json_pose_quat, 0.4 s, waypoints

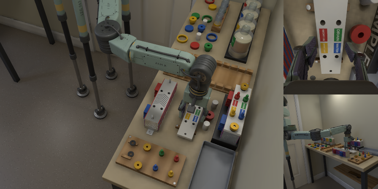R 849 -127 33, 1 0 -100, 90 44 0, 66. Base. Camera 1169 -644 889, -48 40 -78, 65 76 -1
{"arm": {"position": [0.849, -0.127, 0.033], "rotation": [0.003, 0.531, 0.847, 0.001], "gripper": 0.066}, "base": [0.000, 0.000, 0.000]}

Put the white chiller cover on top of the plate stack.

{"arm": {"position": [0.849, -0.127, 0.030], "rotation": [0.003, 0.531, 0.847, -0.003], "gripper": 0.026}}
